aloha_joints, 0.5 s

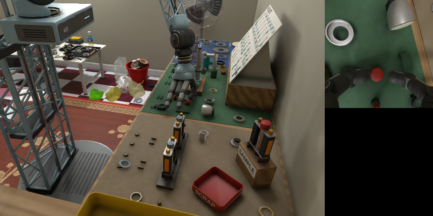R joints -50 71 -43 114 83 22 68, 638 56 780, 14 -28 -95, -48 -86 18, 35, tips 0 -30 158, 30 125 157, 0 28 160, -30 124 157. Torso joints 620. Base. Camera 634 -916 1359, -10 84 -54, 99 12 0
[-0.871, 1.236, -0.744, 1.993, 1.441, 0.382, 1.183, 0.23, 0.000, -0.030, 0.158, 0.030, 0.125, 0.157, 0.000, 0.028, 0.160, -0.030, 0.124, 0.157, 0.620, 0.000, 0.000, 0.000]

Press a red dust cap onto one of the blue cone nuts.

[-0.862, 1.251, -0.730, 1.981, 1.469, 0.373, 1.163, 0.21, 0.000, -0.028, 0.158, 0.030, 0.125, 0.157, 0.000, 0.026, 0.160, -0.030, 0.124, 0.157, 0.620, 0.000, 0.000, 0.000]
